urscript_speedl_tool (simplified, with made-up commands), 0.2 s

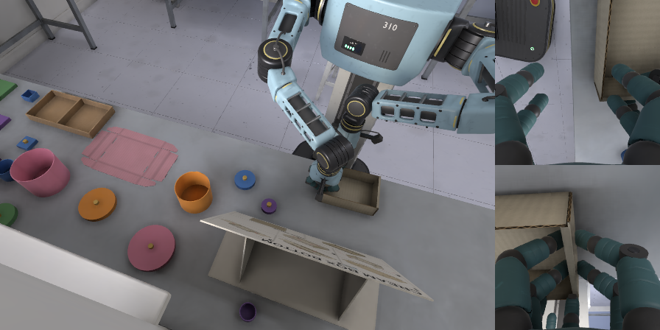R 219 755 453, 9 97 23, -94 0 35, 0, tips 18 -14 128, 19 3 127, -19 4 127, -19 -12 128. L 273 722 527, -3 100 -3, -35 -4 -94, 66, tips 18 41 131, 19 -41 131, -19 -41 131, -19 42 130. Base. Camera 781, -1 82 57, 100 1 0

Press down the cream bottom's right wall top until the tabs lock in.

right: speedl(in_tool([0.000, 0.000, 0.000, 0.00, 0.00, 0.00]), a=5)
right: rq_move(255)
right: set_thumb([0.000, 0.000, 0.000])
right: set_index([0.000, 0.000, 0.000])
right: set_middle([0.000, 0.000, 0.000])
right: set_ring([0.000, 0.000, 0.000])
left: speedl(in_tool([0.000, 0.000, 0.000, 0.00, 0.00, 0.00]), a=5)
left: rq_move(104)
left: set_thumb([0.000, 0.000, 0.000])
left: set_index([0.000, 0.000, 0.000])
left: set_middle([0.000, 0.000, 0.000])
left: set_ring([0.000, 0.000, 0.000])
set_base([0.000, 0.000, 0.00])
